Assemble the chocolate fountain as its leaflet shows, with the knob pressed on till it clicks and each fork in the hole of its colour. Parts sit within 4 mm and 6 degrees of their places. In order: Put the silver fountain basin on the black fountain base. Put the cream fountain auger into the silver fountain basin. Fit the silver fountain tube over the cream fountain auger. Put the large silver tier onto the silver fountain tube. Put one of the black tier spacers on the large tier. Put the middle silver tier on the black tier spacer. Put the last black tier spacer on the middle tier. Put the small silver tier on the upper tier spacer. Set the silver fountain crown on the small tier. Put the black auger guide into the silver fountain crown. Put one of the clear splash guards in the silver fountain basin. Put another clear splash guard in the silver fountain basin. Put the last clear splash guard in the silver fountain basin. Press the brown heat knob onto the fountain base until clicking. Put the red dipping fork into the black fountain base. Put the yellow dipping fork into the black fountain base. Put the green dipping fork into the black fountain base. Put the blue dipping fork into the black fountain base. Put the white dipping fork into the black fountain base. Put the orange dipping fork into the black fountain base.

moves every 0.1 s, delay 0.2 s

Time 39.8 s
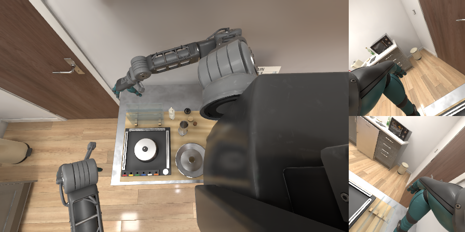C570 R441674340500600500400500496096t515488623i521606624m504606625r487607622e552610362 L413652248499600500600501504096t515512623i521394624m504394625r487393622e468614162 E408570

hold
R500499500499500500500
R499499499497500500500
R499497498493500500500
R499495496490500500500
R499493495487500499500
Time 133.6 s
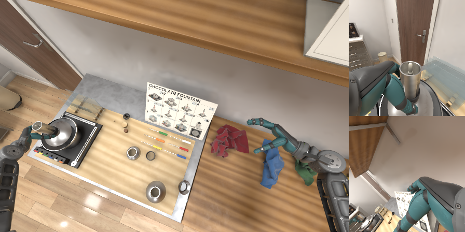C569 R581645282406535499499500600096t515488623i521606624m504606625r487607622e618623169 L330696299532585541580499440076t515499625i524408626m506408626r490460566e383626194 E500568

L501497465500517501500
L512501467500518501500
L526506470499518501500
L535509473499518501500
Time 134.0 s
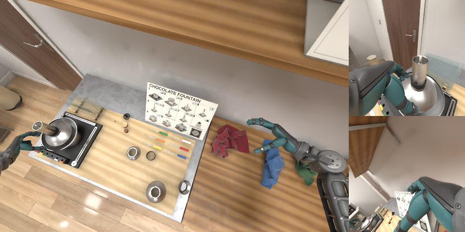C569 R581645282406535499499500600096t515488623i521606624m504606625r487607622e618623169 L330694283540586531562499421076t515499625i524408626m506408626r490460566e382623186 E500568

L543511477499517501500
L546511480500516501500
L548512482500515501500e512502477
L549513483499514501500
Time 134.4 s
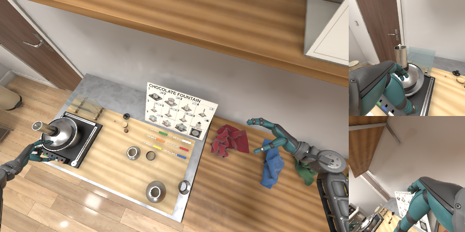C569 R580645282406535499499500600096t515488623i521606624m504606625r487607622e618623169 L345698273544588520543500410076t515499625i524408626m506408626r490460566e386625178 E500568

L549513485499513500500
L549513486500513500500
L549513486500513500500
L549513486500513501500
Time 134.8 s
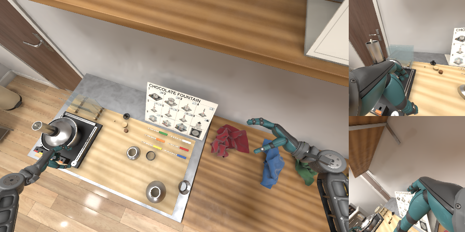C569 R579641283406535501501500600096t515488623i521606624m504606625r487607622e615619169 L365700270546588510522499402076t515499625i524408626m506408626r490460566e388622172 E500568

L549513486500513501500
L549513486500513501500e509499489
L548512484500513501500e507498490
L548512483500514501500
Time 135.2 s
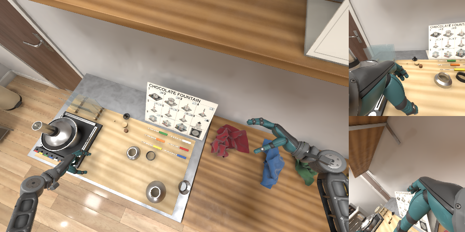C569 R579641283406535501501500600096t515488623i521606624m504606625r487607622e615619169 L387705263545589501502500400076t515499625i524408626m506408626r490460566e394623166 E500568

L548512482500515500500
L548512481501515500500
L547511480501515501500
L548511480500515501500
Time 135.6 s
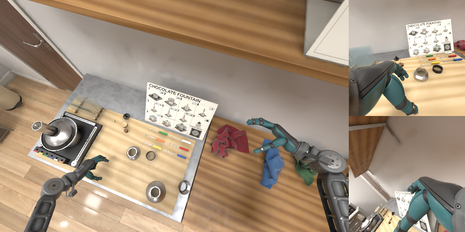C569 R579642283406535501501500600096t515488623i521606624m504606625r487607622e615619169 L408711255543590492481500402076t515499625i524408626m506408626r490460566e398623162 E500568

L548510481500514501500
L548510481500514501500
L548510480500514501500
L548509481501514501500
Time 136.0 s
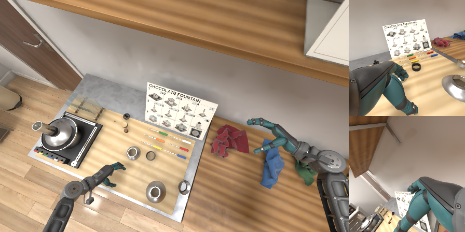C568 R579642283406535501501500600096t515488623i521606624m504606625r487607622e615619169 L428716246538591484460500408076t515499625i524408626m506408626r490460566e401623159 E500568

L549509481501514501500
L549509480501514500500
L548508480501514500500
L546507481501513501500
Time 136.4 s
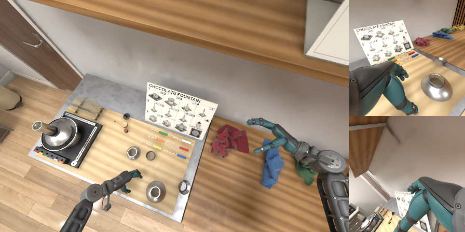C569 R579642283406535501501500600096t515488623i521606624m504606625r487607622e615619169 L449720237532592477441500419076t515499625i524408626m506408626r490460566e405624158 E500568

L541506483500512501500
L535505485500510500500
L525503490500507500500e511505500
L516501493500504500500
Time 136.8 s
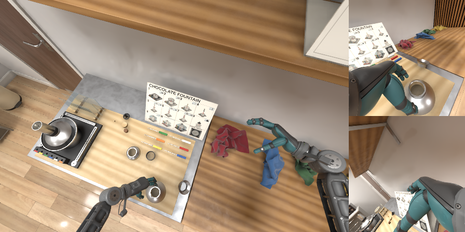C569 R579641283406535501501500600096t515488623i521606624m504606625r487607622e615619169 L468723229526593472427500432076t515499625i524408626m506408626r490460566e409627159 E500568

L508500496500502500500
hold
hold
hold
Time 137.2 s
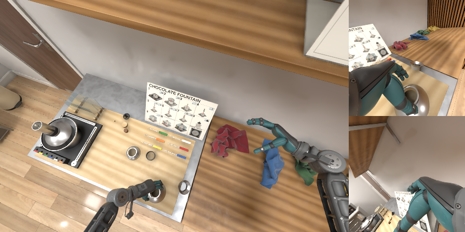C569 R579642283406535501501500600096t515488623i521606624m504606625r487607622e615619169 L474724226524593471423500436076t515499625i524408626m506408626r490460566e412629159 E500568

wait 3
L500504500
L499508500
L499513500
L500515500501500500500
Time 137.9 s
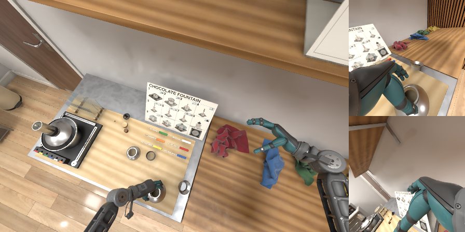C569 R579642283406535501501500600096t515488623i521606624m504606625r487607622e615619169 L474724226524593471423500436076t515499625i524408626m506408626r490460566e412629160 E500568

L500514500
L500511500
hold
L500502500
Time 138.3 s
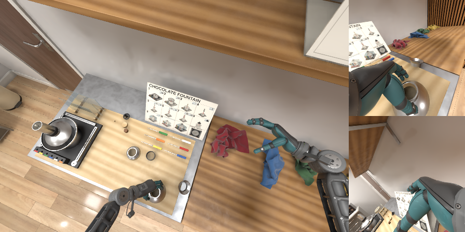C569 R579642283406535501501500600096t515488623i521606624m504606625r487607622e615619169 L474730226524593472423501436076t515499625i524408626m506408626r490460566e413631162 E500568

hold
L500500500
Lt500496500i500504500m500505500
hold
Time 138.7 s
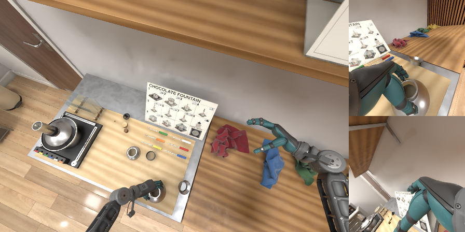C569 R579642283406535501501500600096t515488623i521606624m504606625r487607622e615619169 L474732226524593472423501436076t515499625i524408626m506408626r490460566e414632163 E500568

Li500504500m500505500
Lt500497500i500504500m500505500
Lt500497500i500504500m500505500
Lt500497500i500504500m500505500
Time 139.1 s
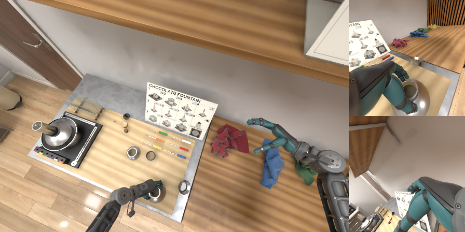C569 R579642283406535501501500600096t515488623i521606624m504606625r487607622e615619169 L474732226524593472423501436068t515495625i524412626m506412626r490460566e414632163 E500568

Lt500497500i500505500m500505500
Lt500496500i500505500m500505500
Li500505500m500505500
Lt500497500i500505500m500506500
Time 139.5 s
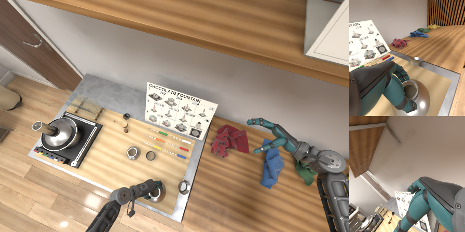C568 R579642283406535501501500600096t515488623i521606624m504606625r487607622e615619169 L474732226524593472423501436059t515492625i524418626m506418626r490460566e414632163 E500568

Lt500496500i500505500
Lt500501500i500501500m500506500
hold
Li500499500m499506500
Lm499507499
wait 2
Lt500499500i499502500m500502499
Lt500490499i499506499m500506498r500500499
Lt501481498i499510498m500510497r500500497
Lt501476497i499512498m499513497
Lm499513497r500500497
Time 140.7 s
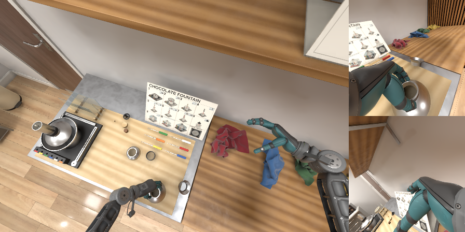C568 R579642283406535501501500600096t515488623i521606624m504606625r487607622e615619169 L474732227525593472423501436052t515489624i524423625m507422625r490460565e414632163 E500568

Lt501476496i499513498m499515497r500500497
hold
Lr500500497
L499500499
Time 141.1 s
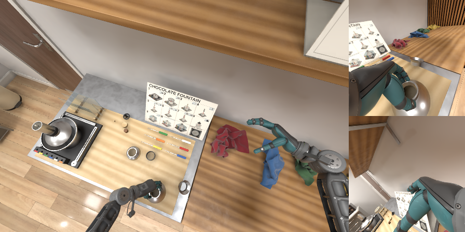C568 R579642283406535501501500600096t515488623i521606624m504606625r487607622e615619169 L474732226525593472423501436051t515488624i524424625m507422625r490460561e414632163 E500568

L499496499r500499497
L498490501
L491483508500497500500
L481480516500494500500i499511498r500499499
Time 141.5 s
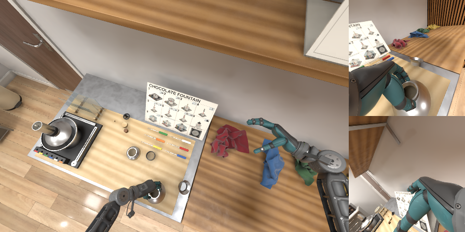C568 R579642283406535501501500600096t515488623i521606624m504606625r487607622e615619169 L474730226524593472423501436050t515489624i524424625m506423625r490459558e413631162 E500568

L471476522499491500500e490492494
L465473527500488500500
L462472529500487500500r500499499
L461473528500488500500
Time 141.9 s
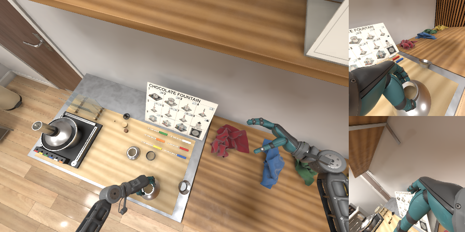C569 R579641283406535501501500600096t515488623i521606624m504606625r487607622e615619169 L462719235528593475432501426050t515489624i524424625m506423625r490458557e408627159 E500568

L461474528500488500500
L460475528500487500500e492495499
L459475528500487500500e494496500
L459476527500487500500
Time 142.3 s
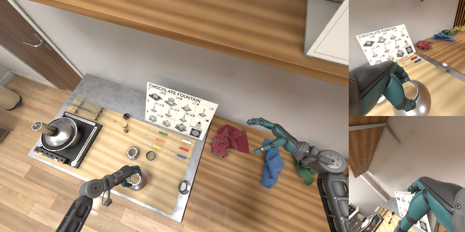C569 R579641283406535501501500600096t515488623i521606624m504606625r487607622e615619169 L445708248532593481447501415050t515489624i524424625m506423625r490457556e403624159 E500568

L458477526500487500500
L457477526500487500500
L457477526500486500500
L456477525500486500500
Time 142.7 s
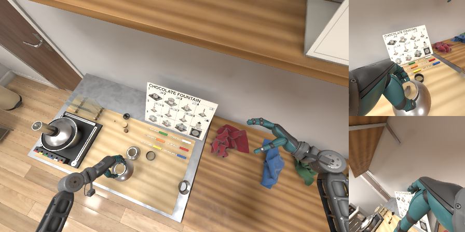C569 R579641283406535501501500600096t515488623i521606624m504606625r487607622e615619169 L429699258535593486463501407050t515489624i524424625m506423625r490457556e400622159 E500568

L456476524500487500500
L457475524500487501500
L458473523500486501500
L459472523500486500500
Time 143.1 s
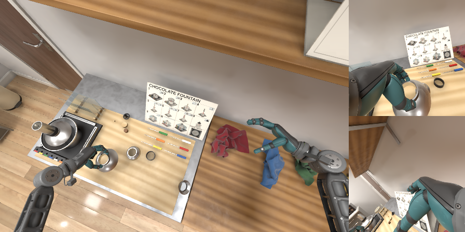C569 R579641283406535501501500600096t515488623i521606624m504606625r487607622e615619169 L408687271537593495485500401050t515489624i524424625m506423625r490457556e395622163 E500568

L460470522500487500500
L460469522500487500500
L460468522500487500500
L461468522500487500500
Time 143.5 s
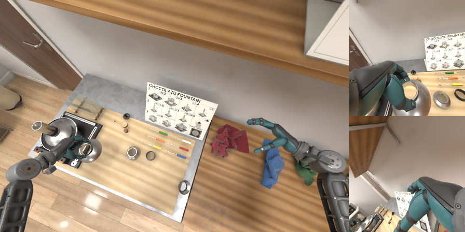C569 R579641283406535501501500600096t515488623i521606624m504606625r487607622e615619169 L393676280538592501503500400050t515489624i524424625m506423625r490457556e392621167 E500568

L459470522500486501500
L457474521500486501500t503476496r500499500
L455479520500486500500
L452483520500485500500
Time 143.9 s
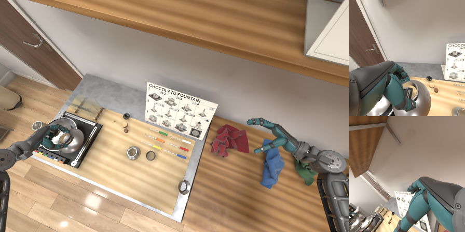C569 R579641283406535501501500600096t515488623i521606624m504606625r487607622e615619169 L375662290537592509523500403050t515489624i524424625m506423625r490457556e386620173 E500568

L450489519500484501500
L449494518500485501500
L449498517500485500500
L450501517500485501500
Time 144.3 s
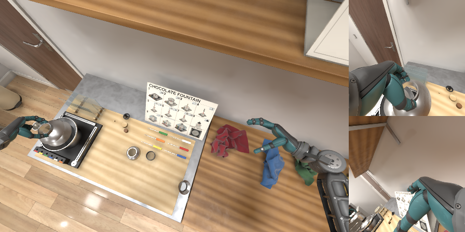C569 R579641283406535501501500600096t515488623i521606624m504606625r487607622e615619169 L354656298534592517545500410050t516489624i524424625m506424625r490456556e380619183 E500568

L457505514500488501500
L467509510501491501500
L482515505500494501500
L495520501t500476496m500512496
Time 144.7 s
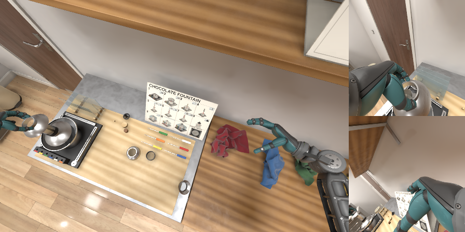C569 R579641283406535501501500600096t515488623i521606624m504606625r487607622e615619169 L332658306530592524562500422050t516489624i524424625m506424625r490456556e376617195 E500568

L500520500
L501517500
L500509500
hold
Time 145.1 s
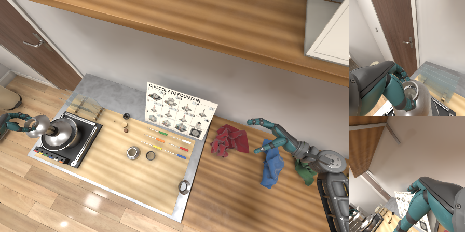C569 R579641283406535501501500600096t515488623i521606624m504606625r487607622e615619169 L331665306530592524564500423050t515489624i524424625m507423625r490456556e377618197 E500568

hold
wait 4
L500500501500500501500
L500501502500500502500
L500502502500500502500t503476497m499513497
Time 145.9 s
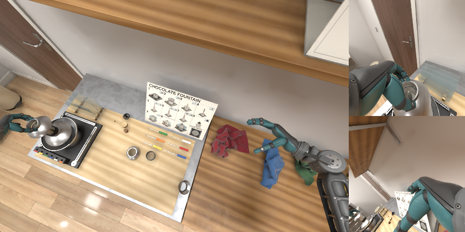C569 R579641283406535501501500600096t515488623i521606624m504606625r487607622e615619169 L331667306529593524564500423050t515489624i524424625m507423625r490456556e377619197 E500568

L499505501499500502500
L499511501
L499517500500500501500
L500522500
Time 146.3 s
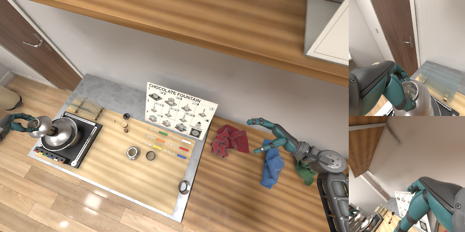C569 R579641283406535501501500600096t515488623i521606624m504606625r487607622e615619169 L331668307527593524564501423050t515489624i524424625m506423625r490456556e377619198 E500568

L500524500
L500525500
L500525499t501475496i498512498
L500521500
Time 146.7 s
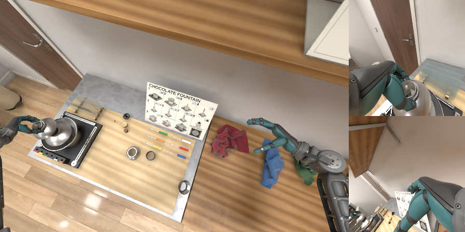C569 R579641283406535501501500600096t515488623i521606624m504606625r487607622e615619169 L330677307526594524564502423050t516489624i524424625m506424625r490456556e379622200 E500568

L500517500
L500512500
L500509500
hold
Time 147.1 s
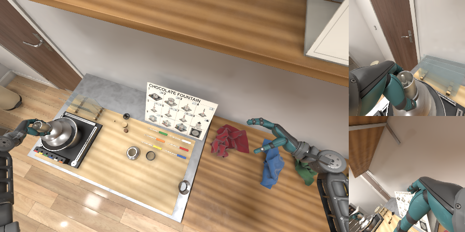C569 R579641283406535501501500600096t515488623i521606624m504606625r487607622e615619169 L331687307526594524564502423050t516489624i523424625m506424626r490456556e382624203 E500568

hold
hold
Lt500475496
hold
hold
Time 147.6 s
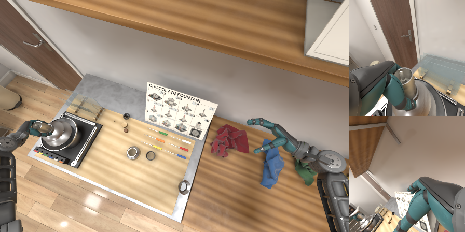C569 R579641283406535501501500600096t515488623i521606624m504606625r487607622e615619169 L331689307526594524564502423050t516489624i523424625m506424625r490456556e382625203 E500568

hold
L500501500t500488499i500506499m500506498
Lt501500500i500500501m500501500
Lt500502500i500498500m500498500
Lt500504500i500496500m500496500
Lt500509500i500487499m500487500r500501502
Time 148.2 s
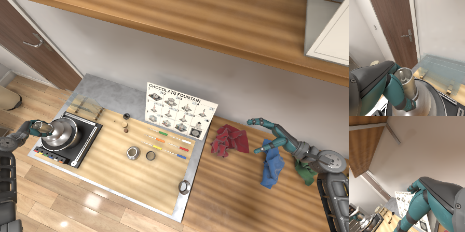C569 R579641283406535501501500600096t515488623i521606624m504606625r487607622e615619169 L330689307526594524564502423053t515491624i523423626m506423625r490456556e382625203 E500568

L500500500t500509500i500486500m500485500r500501505
Lt500504500i500490500m500490500r500501505
Lt500499500i500497500m500498500r500501505
Lr500501505
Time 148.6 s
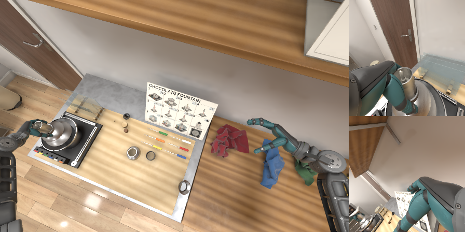C569 R579641283406535501501500600096t515488623i521606624m504606625r487607622e615619169 L331689307526594524564502423074t515499624i523410626m506410626r490458559e382625204 E500568

Lt500498500r500502504
Lr500501503
hold
hold
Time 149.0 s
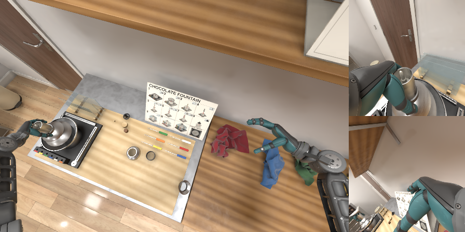C569 R579641283406535501501500600096t515488623i521606624m504606625r487607622e615619169 L331689307526594524564502423072t515497624i523410626m506410626r490460565e382625204 E500568

L500494500t500502500i500498500m500498500
L500487500500501500500
L498476499500503499500
L498468497501505498500
L505461494502508498500
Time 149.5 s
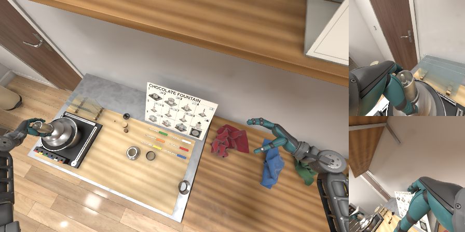C569 R579641283406535501501500600096t515488623i521606624m504606625r487607622e615619169 L331685307526594523563502422075t515498624i523408626m506408626r490459566e382624203 E500568

L515461491502511497500
L527471490501512497500
L538484489501511497500
L546497488501509497500
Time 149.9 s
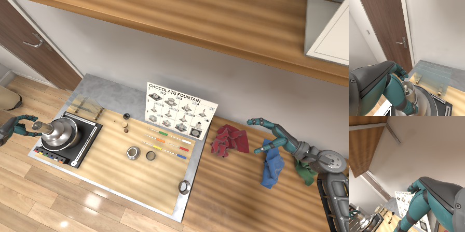C569 R579641283406535501501500600096t515488623i521606624m504606625r487607622e615619169 L334669304532592522552502415076t515499624i523408626m506408626r490459566e378620196 E500568

L550507488501508497500e513507476
L551512489501507497500
L550515489501507497500
L549517490500506498500
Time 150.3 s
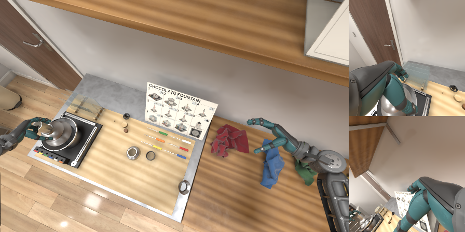C569 R579641283406535501501500600096t515488623i521606624m504606625r487607622e615619169 L358669298538591518540502408076t515499624i523408626m506408626r490459566e383622184 E500568

L548519490500506498500
L548520490501506498500
L548522490501506498500
L547523491500505498500
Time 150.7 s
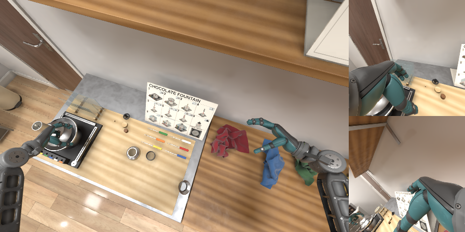C568 R579641283406535501501500600096t515488623i521606624m504606625r487607622e615619169 L376676294542590515532501405076t515499624i523408626m506408626r490459566e389625178 E500568

L546524491500505498500
L546525490500506498500
L545526490500506498500
L544527491500506498500
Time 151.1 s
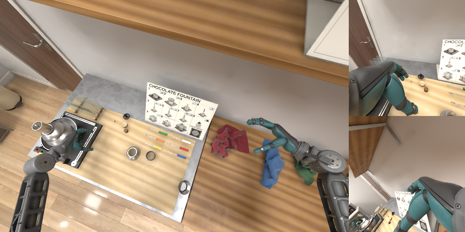C568 R579641283406535501501500600096t515488623i521606624m504606625r487607622e615619169 L397686289545589512524501403076t515499624i523408626m506408626r490459566e397629173 E500568

L544529491500506498500
L543530492501506498500
L543530492501507498500
L543530492500507498500
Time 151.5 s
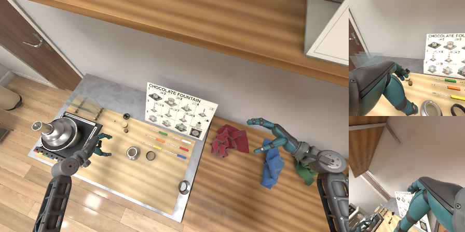C569 R579641283406535501501500600096t515488623i521606624m504606625r487607622e615619169 L417699285548587508515501401076t515499624i523408626m506408626r490459566e404632171 E500568

L543529492500506498500
L544528493500506498500
L544528493500507498500
L544527493500507498500
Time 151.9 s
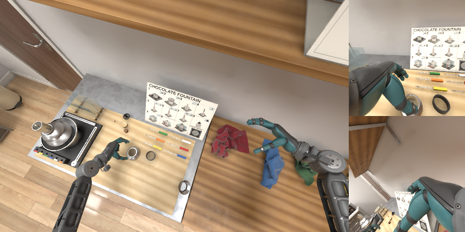C569 R579641283406535501501500600096t515488623i521606624m504606625r487607622e615619169 L438713281552586503504501400076t515499624i523408626m506408626r490459566e411636173 E500568

L543526493499507498500
L539524494499506498500e517509511
L531520496500505499500
L523514497500503499500
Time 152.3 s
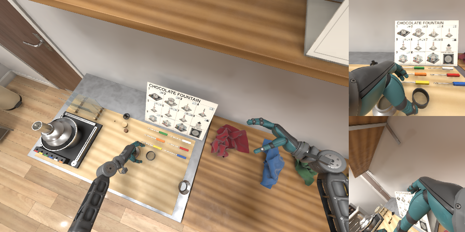C569 R579641283406535501501500600096t515488623i521606624m504606625r487607622e615619169 L455723278554584497495500400076t515499624i523408626m506408626r490459566e416639177 E500568

L514509498500502499500
L506505499
hold
L500500500
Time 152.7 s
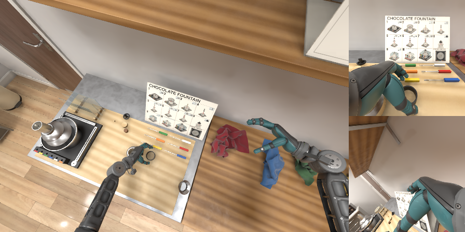C569 R579641283406535501501500600096t515488623i521606624m504606625r487607622e615619169 L464729277555583495490501400076t515499624i523408626m506408626r490459566e421642180 E500568

hold
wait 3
L500503500
L500508500
L500512500500500501500
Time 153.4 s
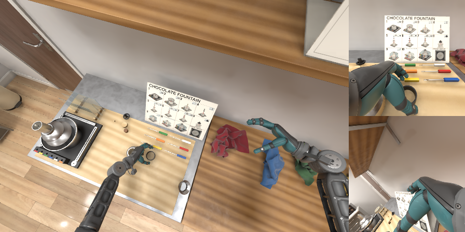C569 R579641283406535501501500600096t515488623i521606624m504606625r487607622e615619169 L464729277555583495490500400076t515499624i523408626m506408626r490459566e421642180 E500568

L500514500
L500513500
L499511500
hold
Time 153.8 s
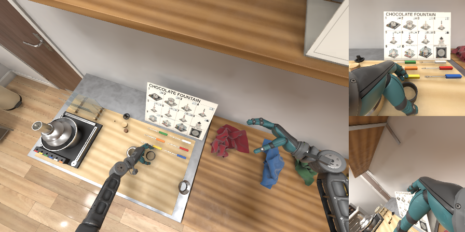C569 R579641283406535501501500600096t515488623i521606624m504606625r487607622e615619169 L464735277554584495490500400076t515499624i523408626m506408626r490459566e421643183 E500568

hold
hold
Lt500495500i500504500m500504500
hold
Lt500495500i500504500m500505500
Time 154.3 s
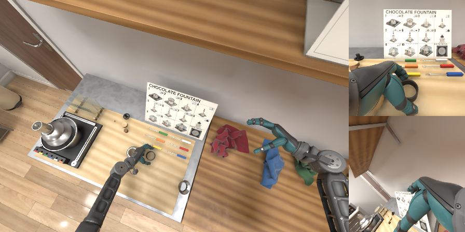C569 R579641283406535501501500600096t515488623i521606624m504606625r487607622e615619169 L464737277554584495490500400076t515499624i523408626m506408626r490459566e422643185 E500568

Lt500495500i500504500m500505500
Lt500496500i500504500m500505500
Lt500496500i500504500m500505500
Lt500496500i500504500m500505500
